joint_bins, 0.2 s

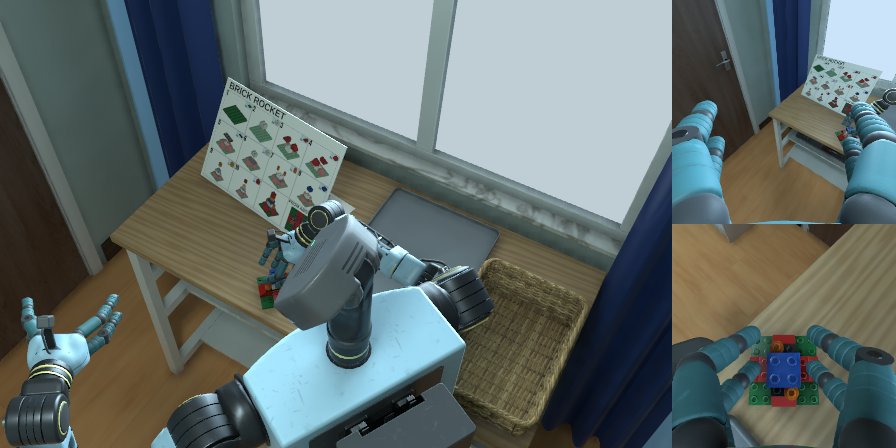R joints 28 22 -29 80 61 -72 37, 548 -90 84, 20 60 -78, 95 -31 1, 39, tips 19 -28 131, 19 28 131, -19 29 131, -19 -31 131. L joints 2 42 69 143 99 -93 88, 347 341 512, 87 -40 -27, -43 -90 -6, 112, tips 19 66 131, 19 -66 131, -19 -66 131, -19 66 131. Torso joints 772. Base. Camera -403 297 1467, 55 -33 -76, -51 -86 0

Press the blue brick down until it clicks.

128 128 128 128 128 128 128 92 128 128 128 128 128 128 128 126 128 128 131 128 128 128 128 128 128 128 128 255 128 128 128 128 128 128 128 128 128 128 128 128 128 128 128 128
